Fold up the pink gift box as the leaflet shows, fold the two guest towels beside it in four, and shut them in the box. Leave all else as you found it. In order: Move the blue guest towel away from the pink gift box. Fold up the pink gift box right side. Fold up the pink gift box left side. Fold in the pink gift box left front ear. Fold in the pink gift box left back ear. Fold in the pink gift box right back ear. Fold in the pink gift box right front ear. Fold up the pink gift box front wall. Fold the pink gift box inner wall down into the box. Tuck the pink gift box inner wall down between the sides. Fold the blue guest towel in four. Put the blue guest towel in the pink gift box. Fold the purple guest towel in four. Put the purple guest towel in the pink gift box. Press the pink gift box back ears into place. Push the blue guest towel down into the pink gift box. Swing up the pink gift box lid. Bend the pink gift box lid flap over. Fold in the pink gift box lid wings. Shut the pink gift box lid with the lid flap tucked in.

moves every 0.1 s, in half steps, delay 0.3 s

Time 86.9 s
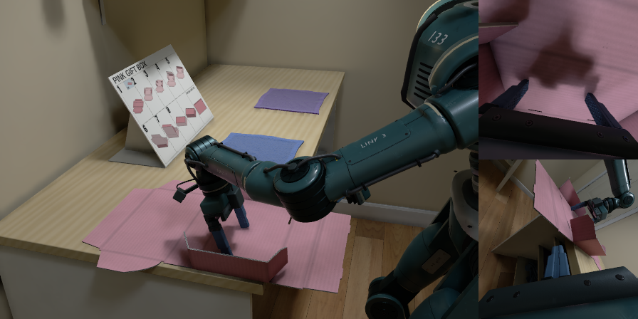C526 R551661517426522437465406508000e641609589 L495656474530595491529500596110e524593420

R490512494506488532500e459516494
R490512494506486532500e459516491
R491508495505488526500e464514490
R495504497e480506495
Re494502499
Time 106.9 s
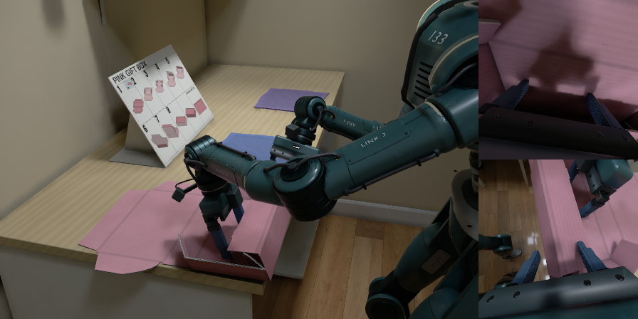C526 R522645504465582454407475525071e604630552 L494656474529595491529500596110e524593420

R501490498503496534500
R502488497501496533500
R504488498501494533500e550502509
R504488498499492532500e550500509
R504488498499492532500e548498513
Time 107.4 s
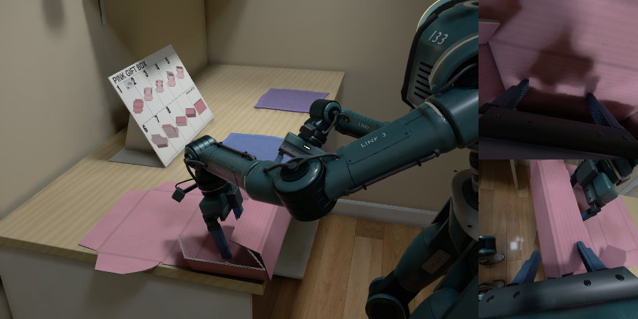C526 R523642503446570454416451523071e616632555 L494656474529595491529500596110e524593420

R504490498499494529500
R505494499500494528500
R505498499499494525500
R505498499500494523500
R503500499
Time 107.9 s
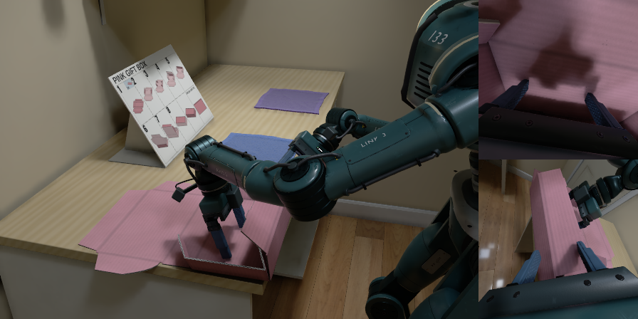C526 R525638503432553449432429518071e628631558 L494656474529595491529500596110e524593420

R500502500500498504500
hold
hold
hold
hold
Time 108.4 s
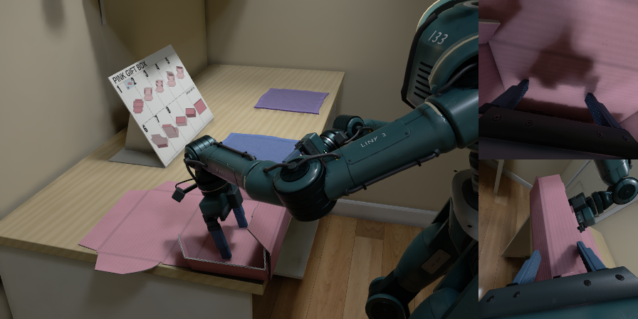C526 R526638502428545447440422516071e632629561 L494656474529595491529500596110e524593420

R497502498
R494504499
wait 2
R498502499
hold
R503500499
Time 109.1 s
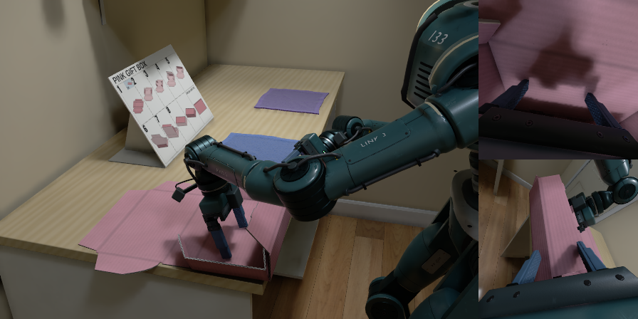C526 R526638502428545447440422516071e631630561 L494656474529595491529500596110e524593420

R511498502
R516496505500502500500
R516494508500504500500
R517492506498504499497
R517494506
R517496506500502500500
R517494506500502500500
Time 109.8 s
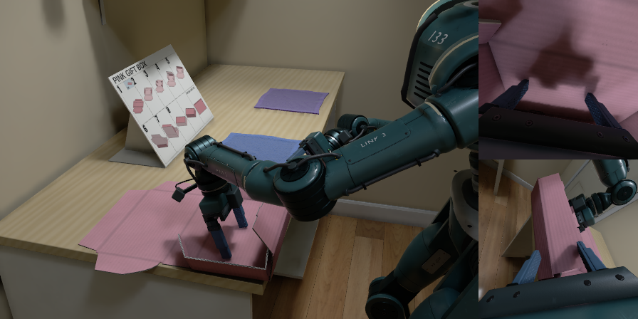C526 R529637503427545448440422517071e636629561 L494656474529595491529500596110e524593420

R517494515497502493490
R515492530493500484500
R516492540489496479490
R515492544488496477500
R515492544488496477491
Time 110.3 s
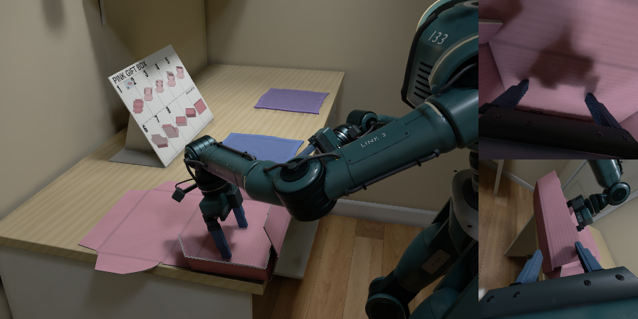C526 R535634506428546448438424520058e640627565 L494656474529595491529500596110e524593420

R515492544488496477500
R508496542489496475490
R491504539488498469500
R480512537487500467488
R476514537487498467500
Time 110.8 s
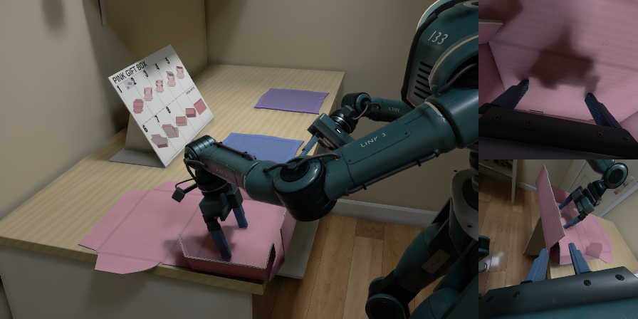C526 R539632517440554441423441524036e638619580 L494656474529595491529500596110e524593420

R477514535487498467488
R477514535487498467500
R477514535486498466489
R477514535487500464500
R482510526490500473500
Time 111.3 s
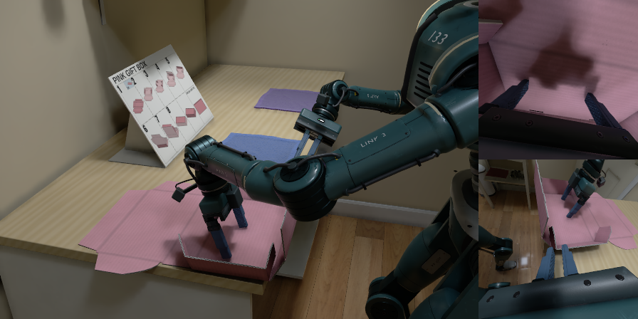C526 R535634527458562434409469528010e626616585 L494656474529595491529500596110e524593420

R489506514
R495502504499500497500
hold
R498502499
R496506500501500498500 L505508496
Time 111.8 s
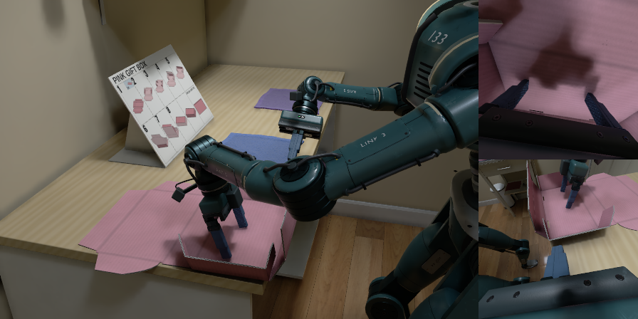C526 R531637534472564428405491530000e619615586 L494656474529595491529500596110e524593420

R490512501500500496500 L504486498
R486514501500500496500 L502460497
R486514501500500496500 L500440500
R487516502500500496500 L500440496497500501500
R485516502500500496500e481506489 L499448490493498500500
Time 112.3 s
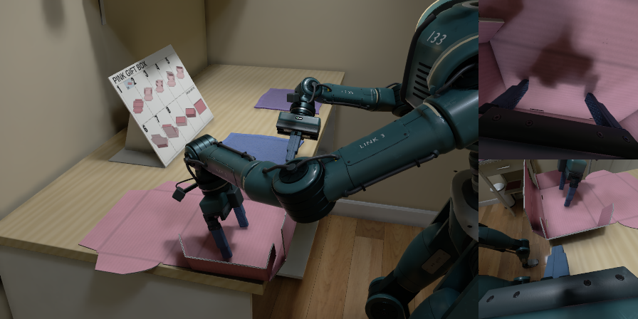C526 R529638534473565429405493530000e617615586 L495653474529595491529500596110e524592419

R486518501501500494500e482506487 L499454483490494501500e488468488
R486516501501500494500 L499454483489494503500e485458486
R486516503500500496500 L496464472492496502500e490466478
R486516503500500496500 L492482455e498482464
R488514500 L489498440
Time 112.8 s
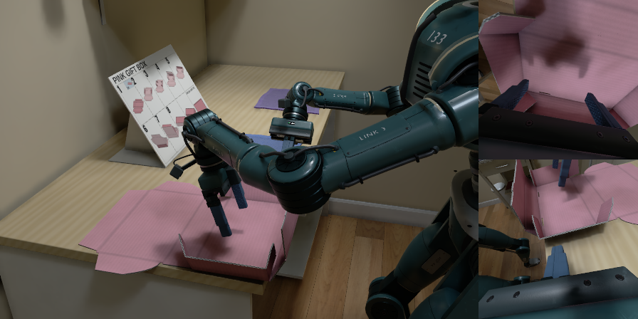C526 R525642534476566429405498530000e612616583 L495639471528595486526506596110e521585416

R492512493501500498500 L487502436
R496512491 L487500436
R497510489 L487500436
R497510489 L490510450
R497510489 L497528475
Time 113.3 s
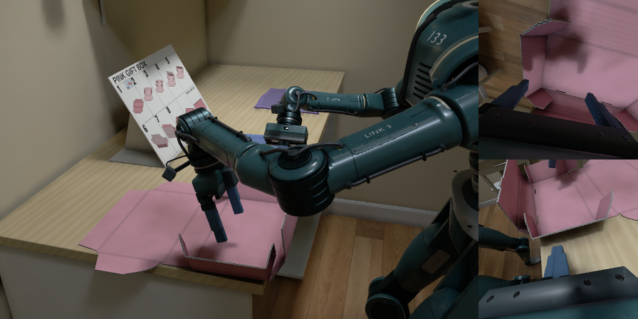C526 R523646534478567429404500530000e609617582 L492636457528595485525508596110e522582405

R497510489 L499540495
R497510489 L499544502
R497510489 L500544500
R497510489 L501544498
R496508484 L502534508
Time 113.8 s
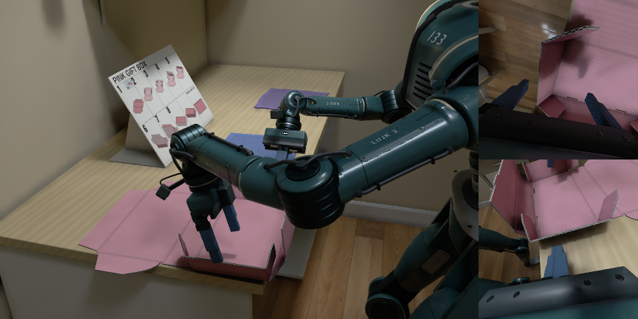C526 R522648531478567429405500530000e608618580 L490643450528595485526508596110e524584401

R494502475 L505520522
R491496472 L507508527
R494492475 L505504522
R495492481 L506506517
R494492483 L504506516
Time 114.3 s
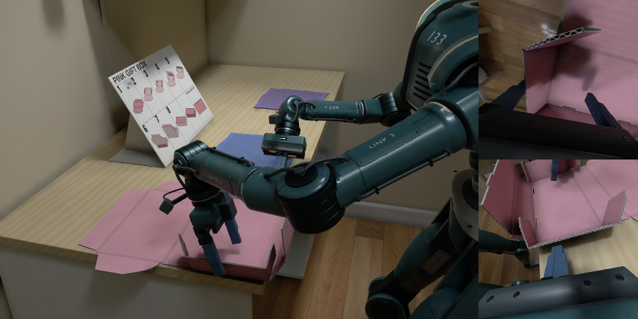C526 R521649525478567429405500530000e606619578 L491650454528595485526508596110e524588405

R494492483 L504506516
R495494481 L504508516
R497496482 L505510515
R497498482 L504510516
R497498486 L503512514
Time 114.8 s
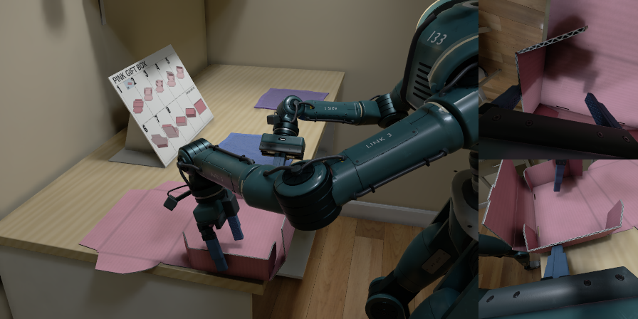C526 R519648521478567429405500530000e604620576 L493652458528595485526508596110e524589408

L503516507
L502518501
L500516500
L500516500
L500520500e500500504
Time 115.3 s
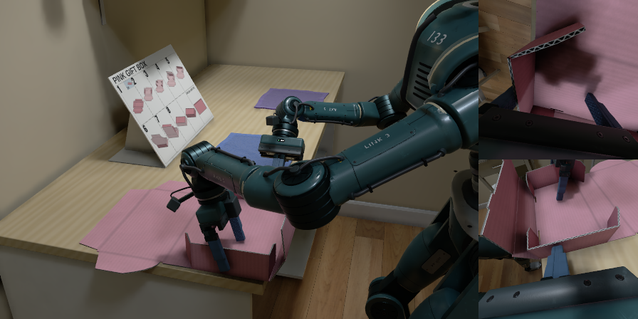C526 R519647518478567429405500530000e603620575 L493655460528595485526508596110e524590410

L500520500
L500520500
hold
hold
hold
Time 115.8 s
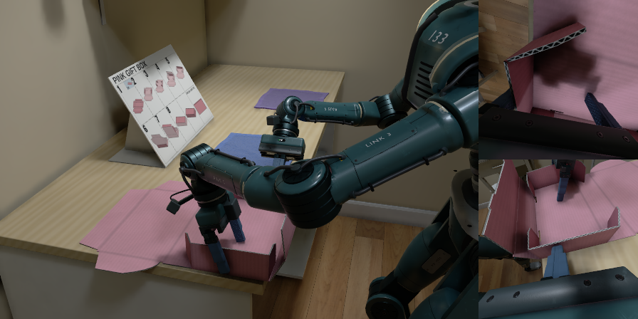C526 R519647518478567429405500530000e603620575 L493655460529595487526505596109e524590410

hold
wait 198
R499502509
R501502517
R503504523
R504504524
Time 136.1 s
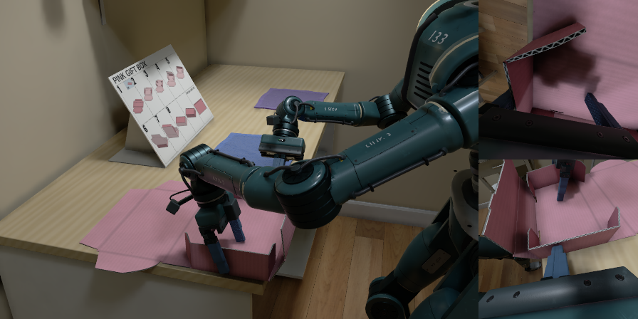C526 R519647518478567429405500530000e603620575 L493655461529595487526505596109e524590410

R504498524
R504494524
R504490524
R504492524e508498507
R501494514
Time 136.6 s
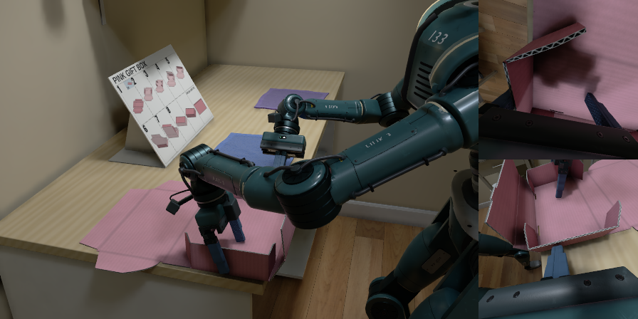C526 R521646524478567429405500530000e605619578 L493655461529595488526505596109e524590410

R500500504
hold
hold
hold
hold
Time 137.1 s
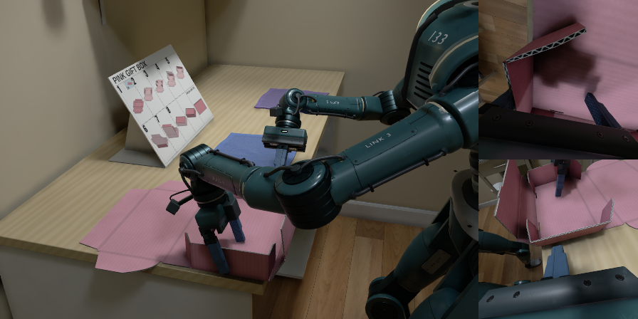C526 R522645527478567429405500530000e606618579 L493655461529595488526505596109e524590410

R498502503
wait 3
R507498500504490509510
R517496499508482519513
R522494499511478525500
R520494498511478525512
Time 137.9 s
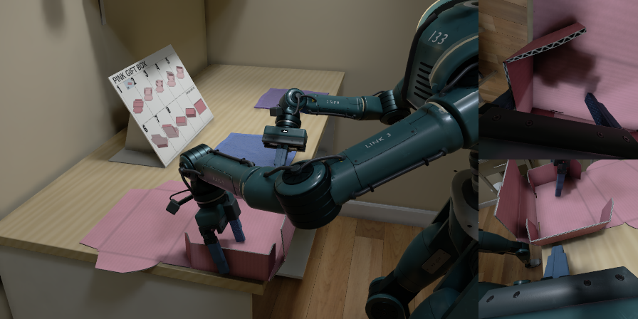C526 R522644528478567429404497527000e607618580 L493655461529595488526505596109e524590410

R520496498511478525500
R520496498509478524506
R522494499509476524500
R522494499509476524507
R521494501511478525500
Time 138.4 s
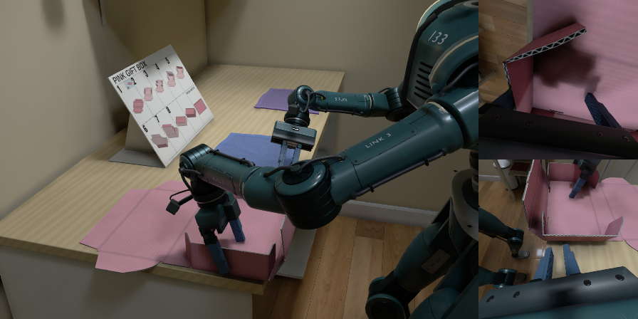C526 R528643527476568431404473506026e612617583 L493655461529595488526505596109e524590410

R519494500511478525507
R520494498511478525500
R520496498509478524504
R517496494511478525500
R514496492512478526506
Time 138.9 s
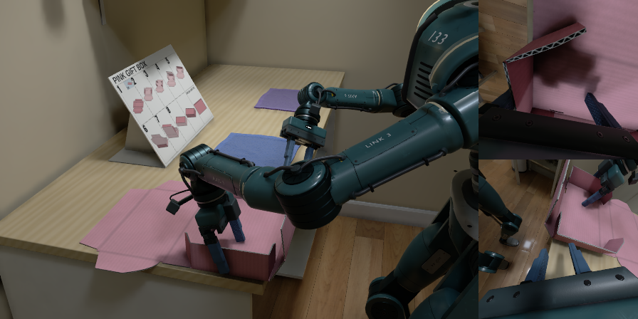C526 R534641526475569432413453484040e618615586 L493655461529595488526505596109e524590410

R513498489513478524500e512500500
R513500489513478524504
R512498488513478524500
R511498490513478524505
R512498488512478523500
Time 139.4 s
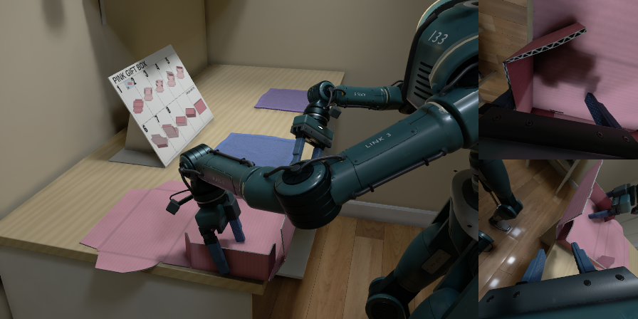C526 R539639524472570435432438462055e622614588 L493655461529595488526505596109e524590410

R513498489512478523505
R513498489513478524500
R512498488512478526505
R512498488512478526500
R512498488513480524500
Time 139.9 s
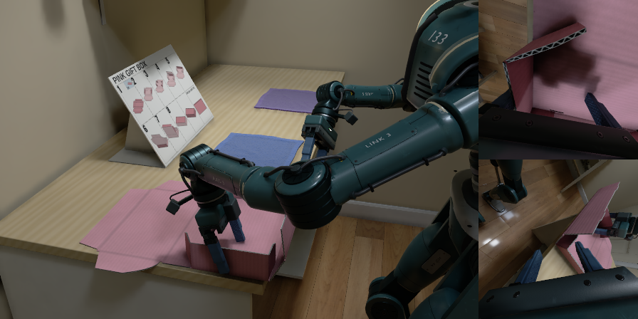C526 R542638521470571437457431442065e624612589 L493655461529595488526505596109e524590410

R500500484511482521500
R490502478510484515500
R485502475508486514500
R487502476509488512500
R488502474509488512500
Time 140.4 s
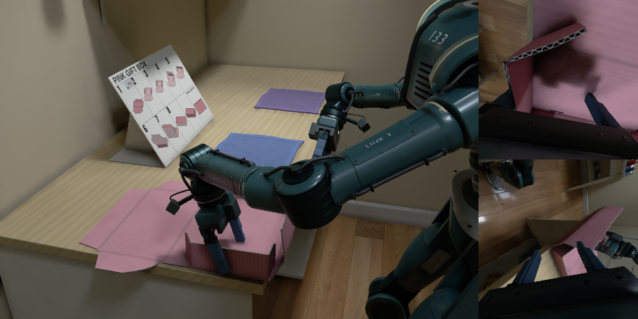C526 R544638517466571439483431430070e625612590 L493655461529595488526505596109e524590410

R487502476509488512500
R490502485505492510500
R496502495
hold
hold
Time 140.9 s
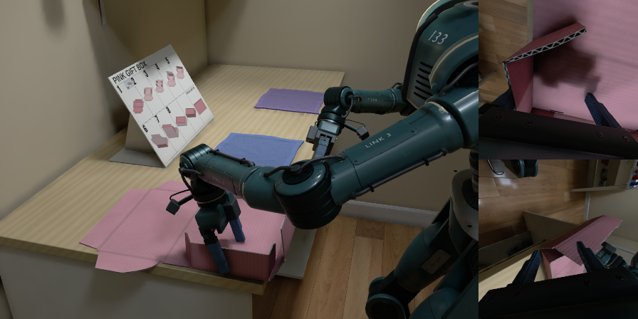C526 R541638511464572440498435424070e620615586 L493655461529595488526505596109e524590410

R492502502
R485504502
R480504502
R480504502
R480502502e487508490
R479500504
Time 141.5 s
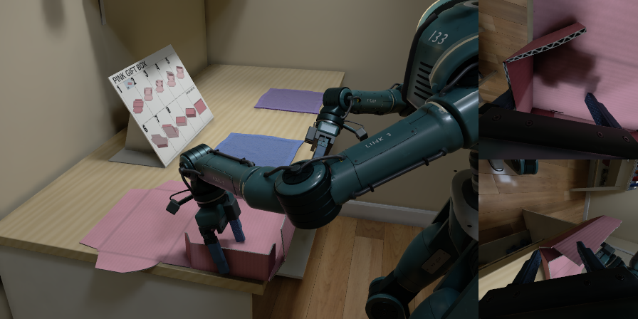C526 R539639511464572440498435424070e618615586 L493655461529595488526505596109e524590410

R477498503
R477498503
R477500503
R477500503
R478500501
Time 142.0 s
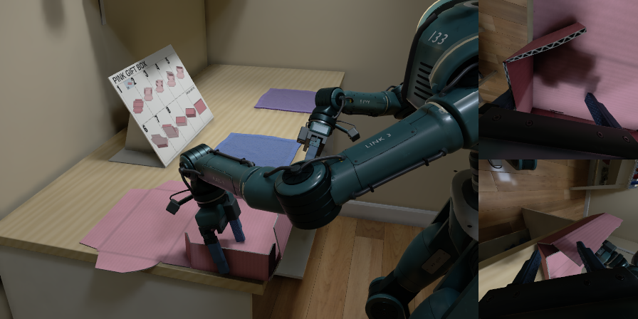C526 R534638511464572440498435424070e614616584 L493655461529595488526505596109e524590410

R480500495
R480502495
R480504495
R483504494
R484504495
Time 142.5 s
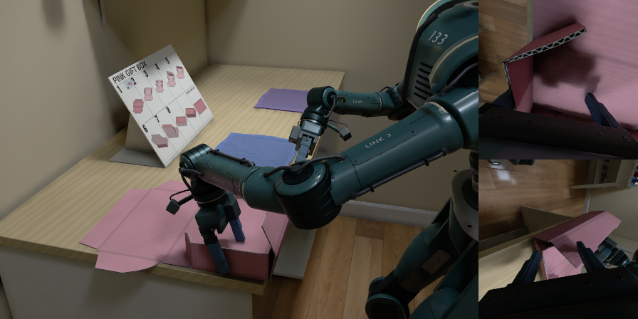C526 R530638511464572440498435424070e610617583 L493655461529595488526505596109e524590410

R486504496
R486504496
R486504496
R488504497
R491502499
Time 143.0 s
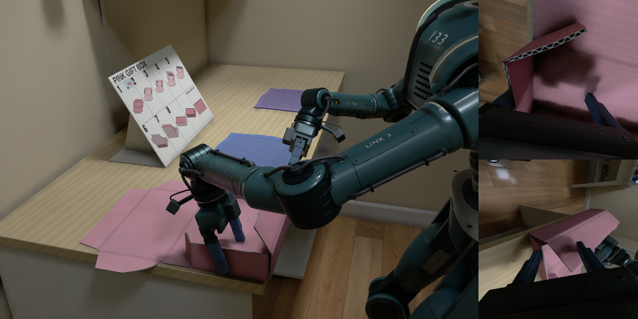C526 R526639510464572440498435424070e607617581 L493655461529595488526505596109e524590410

hold
hold
hold
R494504499502500497500
R491506499504502493500
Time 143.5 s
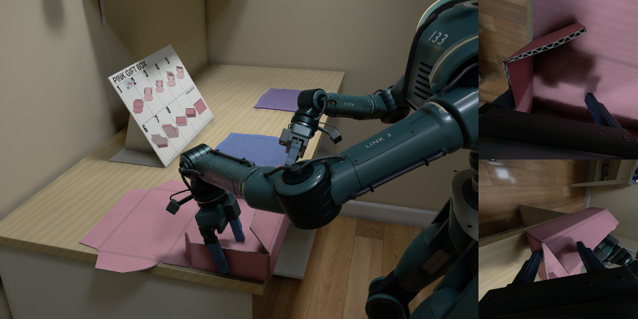C526 R524639509464572440498435424070e606617580 L493655461529595488526505596109e524590410

R490508501504502493500
R492508502504502493500
R492508502504502493500
R490506501505502491500
R490508501507500492500
R491508499507500492500
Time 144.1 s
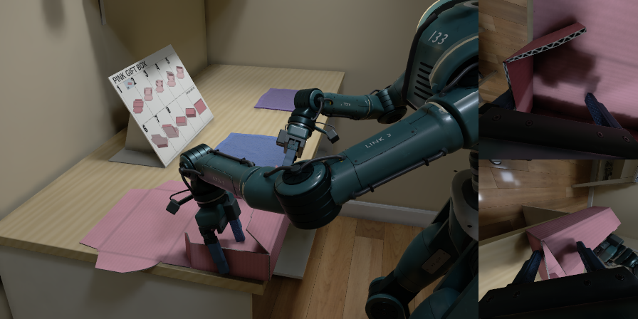C526 R523640509467575443494438422070e602617579 L493655461529595488526505596109e524590410

R493508500505502491500
R493508500505502491500
R491508499507502492500
R491508499508502491500
R491508499506502490500
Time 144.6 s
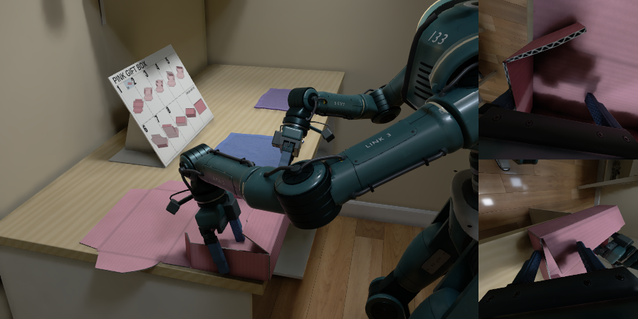C526 R521641509472580447489442419070e597616577 L493655461529595488526505596109e524590410

R490508501506502490500
R490510501507502492500
R488510500507502492500
R490510501506502490500
R490510501506500490500
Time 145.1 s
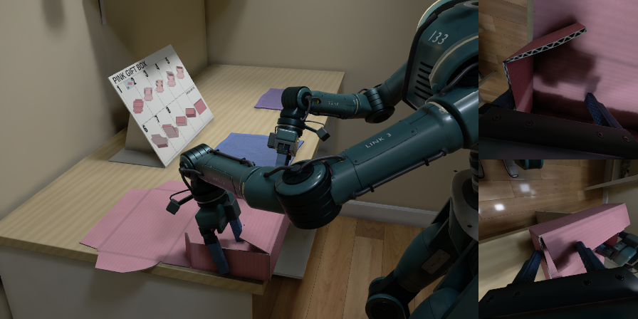C526 R520642509477585452484448416070e592615575 L493655461529595488526505596109e524590410

R490510501507500492500
R491510499507502492500
R491512499508502491500
R491514499508500491500
R491514499508500491500e484500484
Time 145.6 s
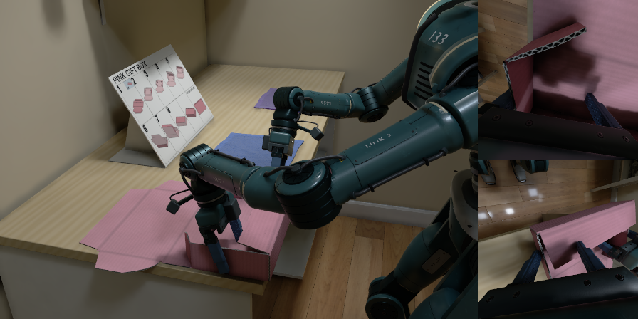C526 R518643510483589457481454413070e587613573 L493655461529595488526505596109e524590410

R493512500505502491500
hold
R496508500
hold
hold
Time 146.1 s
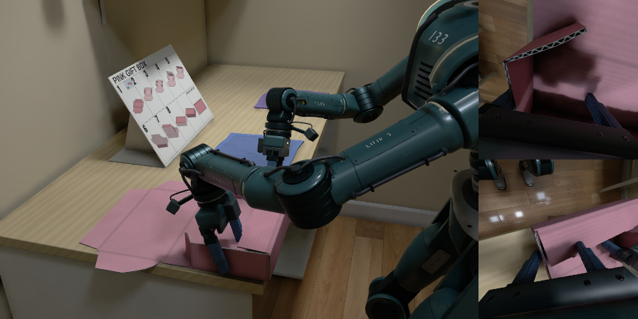C526 R517645510489592461477460411070e583613570 L493655461529595488526505596109e524590410

R498510503502504497507
R501512505500510496514
R503514507499512495500
R505512508500512493507
R505512510500512493500
R507512509500514493504
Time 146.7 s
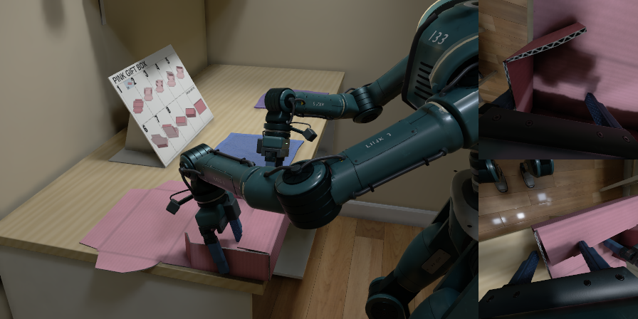C526 R517646510489592462473460412084e584613571 L493655461529595488526505596109e524590410

R510514506499522490500
R515512502499532486505
R521512501499536483500
R520510498497536482500
R519510495497536482500e515518486
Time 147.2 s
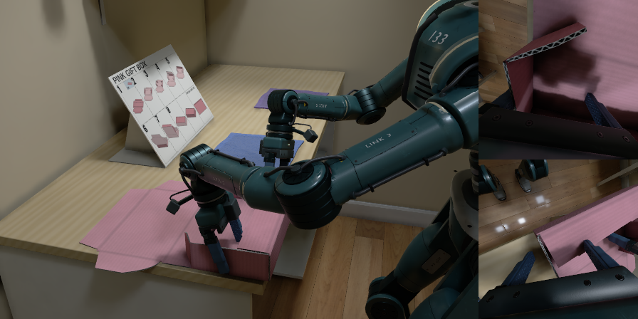C526 R520647511489592461458461418099e587615571 L493655461529595488526505596109e524590410

R517508491497536482500e514518480
R516508489497536482500
R517508487497534482496
R515508486497534482500
R512506484496534484494
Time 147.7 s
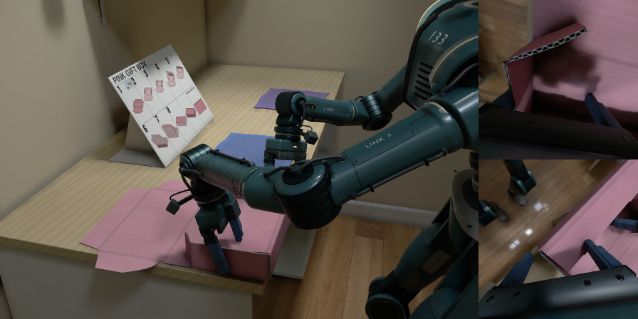C526 R524647509489592462429466439101e591619568 L493655461529595488526505596109e524590410

R510504483498536485500
R510506483498534485492
R507504481496534484500e506516471
R504504481493534484492e507516469
R498502480492534486500e504514470
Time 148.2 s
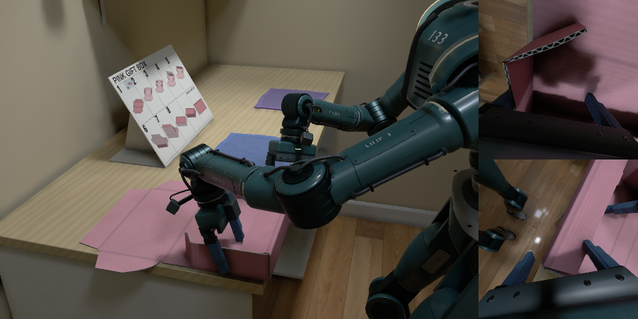C526 R526647505487592463410473466092e592622563 L493655461529595488526505596109e524590410

R499502483493534484492
R496502484492532486500
R496504488492528486492
R493504489494526487500
R495506490494524487492
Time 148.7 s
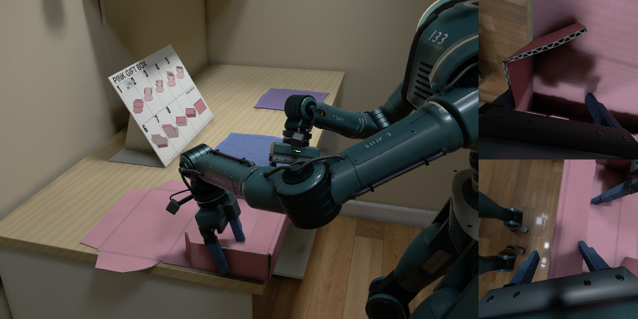C526 R526647501485591462402483497073e593625557 L493655461529595488526504596109e524590410

R492504490493524489500e497502489
R495506490493524489500
R495504492495516492500
hold
hold
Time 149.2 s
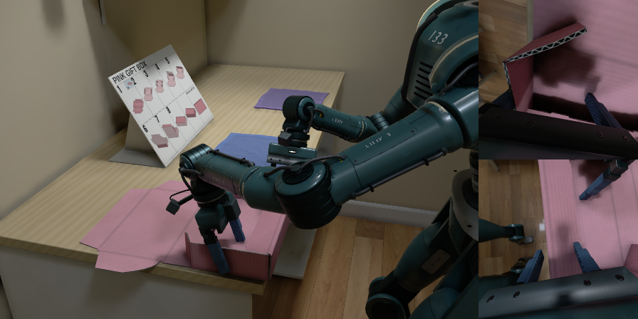C526 R524646499484591461403492521059e593626553 L493655461529595488526505596109e524590410

hold
R498508499499498497495
R498510499
R498512499498500496495
R500512500498500496495
